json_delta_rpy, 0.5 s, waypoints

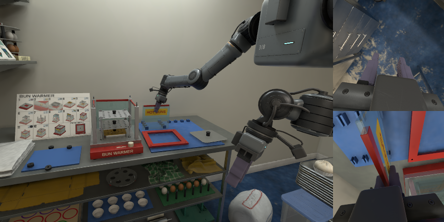R 451 -684 155, 34 5 -94, -21 98 -3, 8. L 296 224 208, 34 0 -94, -67 -70 -25, 42. Base. Camera 532 610 482, -12 -96 -25, -99 11 5

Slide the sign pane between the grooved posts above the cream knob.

{"right": {"position": {"x": -0.9, "y": 3.3, "z": 35.5}, "rotation": {"roll": -0.3, "pitch": 0.0, "yaw": 0.0}, "grip": 0.00}, "left": {"position": {"x": 0.1, "y": 0.0, "z": 0.1}}, "base": {"forward": 0.0, "left": 0.2, "turn_left": 0.0}}
